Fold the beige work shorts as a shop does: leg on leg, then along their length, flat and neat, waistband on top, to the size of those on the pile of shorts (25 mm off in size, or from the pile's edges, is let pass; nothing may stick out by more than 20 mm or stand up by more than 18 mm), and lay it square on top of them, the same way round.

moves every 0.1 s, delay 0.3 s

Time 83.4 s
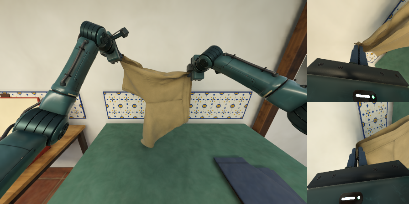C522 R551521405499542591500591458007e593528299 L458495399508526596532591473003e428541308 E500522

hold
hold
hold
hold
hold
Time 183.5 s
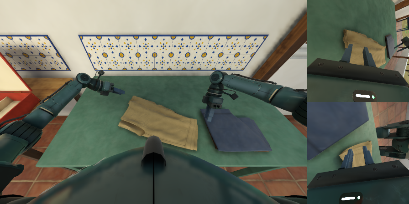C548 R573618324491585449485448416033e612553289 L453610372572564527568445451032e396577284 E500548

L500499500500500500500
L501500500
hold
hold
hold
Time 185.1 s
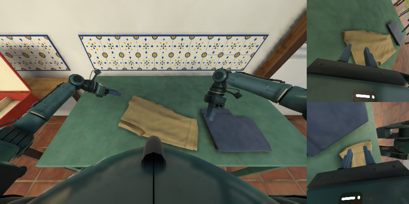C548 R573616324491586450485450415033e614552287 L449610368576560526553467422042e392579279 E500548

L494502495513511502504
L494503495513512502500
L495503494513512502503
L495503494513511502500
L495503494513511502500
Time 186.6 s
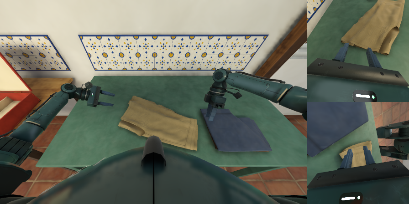C548 R573616324491586450485450415033e614552287 L441616359584550519497539408054e393584273 E500548

L499508496514510501500
L499508496514510501500
L499508496514510501500
L499508496514510501503e501501501
Re500497501 L499508495514510500500
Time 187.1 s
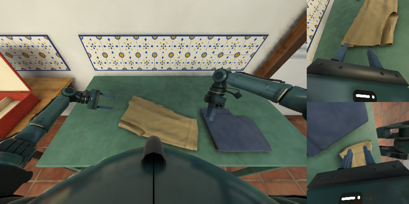C548 R573616324491586450485450415033e614552287 L440620357587547517481562423058e395586273 E500548

L499508496514510500500
L499508496514510501500
L499508496514510501500
L499508496515510501500
L500509496515510500503
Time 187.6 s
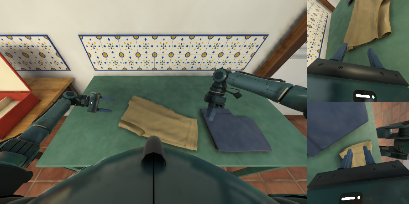C548 R573616324491586451485450415033e614551287 L440624355589543513469579447061e396587274 E500548

L500509495514510500500
L499508496514510501500
L498508496514510501500
L499508496514509500500
L500506497511507500500
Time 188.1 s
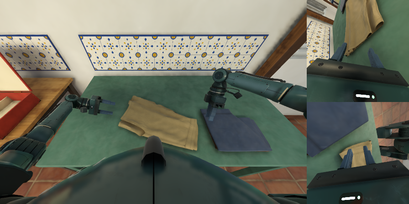C548 R573616324491586450485450415033e614551287 L440629353591541508462589476064e399588276 E500548

L499504498507505501500
hold
L500501499
hold
hold
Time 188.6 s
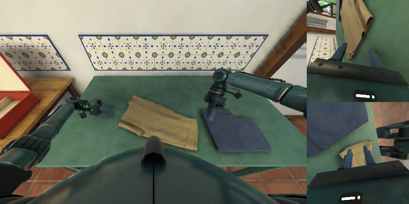C548 R573616324491586450485450415033e614551287 L439632351591541504459591499064e401588277 E500548

L501499499502502501500
L502498498504505503497
L503497497507508505500
L504495496510510506500
L505495495511511507500
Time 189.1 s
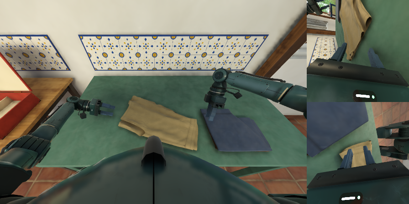C548 R573616324491586450485450415033e614551287 L439632351591542503458591501064e401588277 E500548

L505495494511511507495
L505495494511511507500
L505495495511511507497
L505495495511511506500
L505495495511512506497
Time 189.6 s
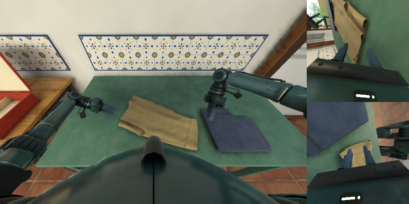C548 R573616324491586450485450415033e614551287 L442629348585552496450583526056e398587276 E500548

L505495495511512507500
L505495496510511507500
L505496496510511507500
L505497496510512506495
L505497496510512506500
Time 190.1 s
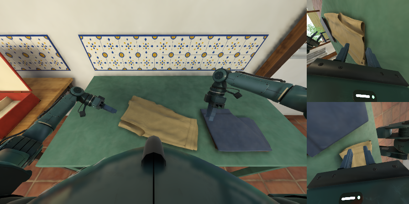C548 R573616324491586450485450415033e614551287 L444627346576564491449568552050e396585275 E500548

L505497496510512506500
L505498496510512506500
L505499496509513506497
L506501496508513506500
L506501497508513506500
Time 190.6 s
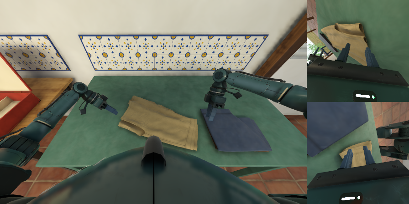C548 R573616324491586450485450415033e614551287 L447625343565575489457549576045e395584275 E500548

L506502496508514506500
L506502496508514506497e500495505
L507503496507514505500
L506503497507514505500
L507504497507515506500
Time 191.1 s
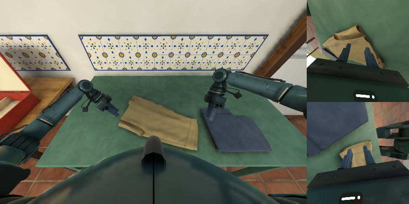C548 R573616324491586450485450415033e614551287 L450626341555583486471534590040e395583277 E500548

L507504497507515506500
L507504497507515505500
L506504497507514505496
L506504497507514506500
L507504497507514506500
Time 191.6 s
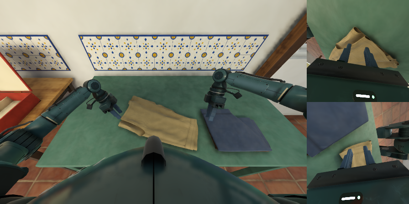C548 R573616324491586450485450415033e614551287 L453628339542590485493519598039e397582280 E500548

L507504497507515506500
L507504498507515506500
L507503498507515505500
L506503498506514505497
L504503498505510504500
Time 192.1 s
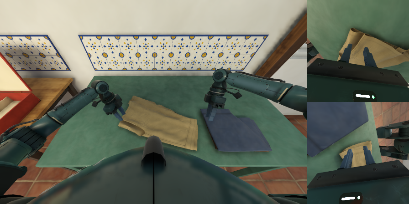C548 R573616324491586450485450415033e614551287 L457630338528595488519507598035e399582282 E500548

L503502499503506503500
L501501499501503501500
hold
hold
hold
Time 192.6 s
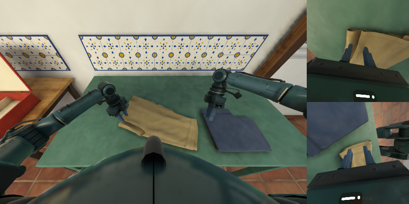C548 R573616324491586450485450415033e614551288 L459631337519598492536500593032e400582283 E500548

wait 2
L500504502
L500509504
L500515507
L500518509501500501500
L501515507
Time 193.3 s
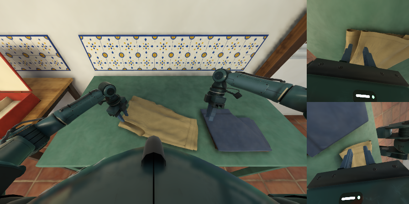C548 R573616324491586450485450415033e614551287 L459634338520598492537500593032e401582283 E500548

L500509504
L500504502
hold
hold
L500500500
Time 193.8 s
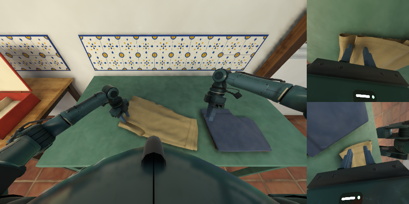C548 R573616324491586450485450415033e614551287 L459639341519598493537500593032e403584284 E500548

hold
L500501500
L500502500
L500503500
hold
L500502500
L500503500
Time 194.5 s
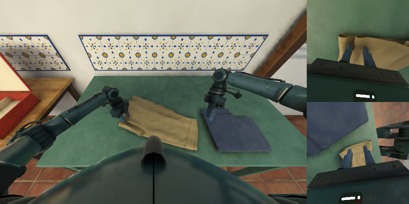C548 R573616324491586450485450415033e614551287 L459640341519598493537500593032e403584284 E500548

L500503500
L500502500
L500502500
L500503500
L500503500
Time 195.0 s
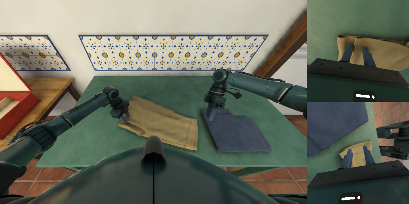C548 R573616324491586450485450415033e614551287 L460641341519598493537500593032e404584284 E500548

L500502500
L500502500
L500503500
L500500500
hold
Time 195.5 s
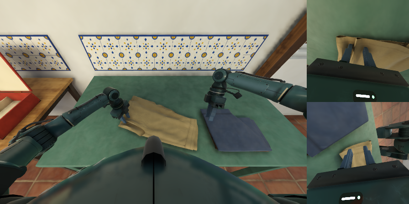C548 R573616324491586450485450415033e614551288 L460642341519598493536500593032e404585284 E500548

hold
hold
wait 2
L500500500500500500495
L500500498
L499501497500500500491
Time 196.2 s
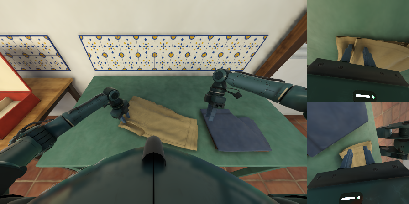C548 R573616324491586450485450415033e614551288 L460642341519598493536500593032e404585284 E500548

L498501497
L498500498500500500496
L499500497
L500501497499500500494
L499501497
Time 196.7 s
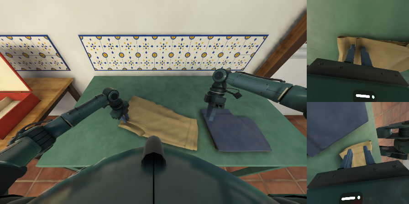C548 R573616324491586450485450415033e614551288 L459642340519598493537499593016e403585283 E500548

L499500497500500500497
L499500497
L499501498500500500495
L499501498
L499500497
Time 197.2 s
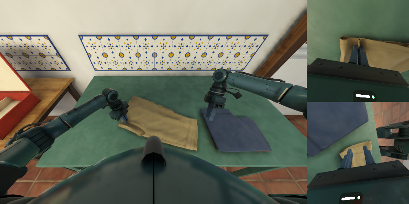C548 R573616324491586450485450415033e614551287 L459642339519598493537500593003e402585282 E500548

hold
hold
hold
hold
hold
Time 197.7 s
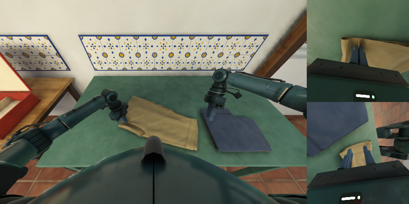C548 R573616324491586450485450415033e614551287 L458642338519598493536500593002e401585282 E500548

L500499499
L500498499
L499496498
L498494496
L498494495
L499495494499500499500
L498497494
L498498493
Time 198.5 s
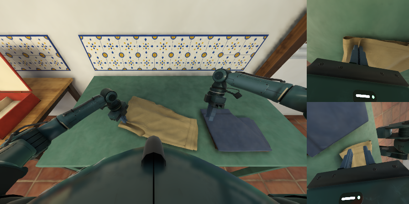C548 R573616324491586450485450415033e614551287 L458640336519598493537500593002e400584281 E500548

L498499493
L498499493
L498499494
L498500496
L499500498
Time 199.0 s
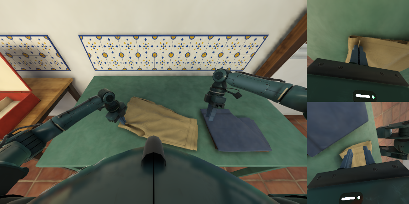C548 R573616324491586450485450415033e614551287 L457639333520598492537500593002e397584279 E500548

hold
hold
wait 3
L500500500500500500517
hold
hold
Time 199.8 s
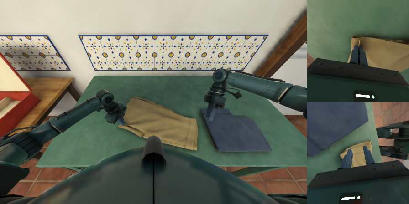C548 R573616324491586450485450415033e614551287 L456639331520598492537500593002e396584278 E500548

hold
hold
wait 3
L501494501
L501488503500500501503
L501483508501499500500
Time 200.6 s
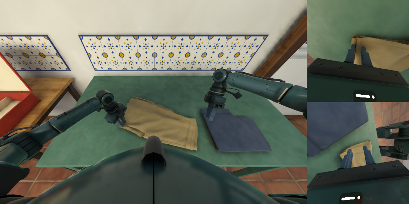C548 R573616324491586450485450415033e614551287 L456639331520598492537500593019e396584278 E500548

L502482512501499500500
L503484519502499500500
L504489525502499500503
L504494530502498499500
L504497533503498499500
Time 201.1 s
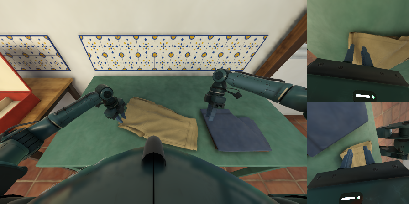C548 R574616324491586450485450415033e614551288 L457631337520598494535499594022e398582282 E500548

L504498534503498499500
L504498534503498499504
L505498535503498499500
L505499535503498500500
L504499535503497500500
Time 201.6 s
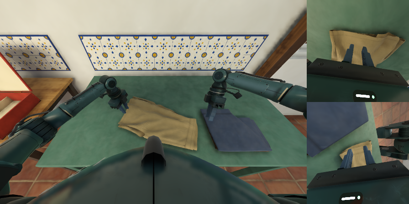C548 R573616324491586450485450415033e614551287 L460629355522598499532494595029e407579291 E500548

L504498534504497499503
L504497534504498499500
L504498533503498500500
L503499526502498500500
L502499517502499500500
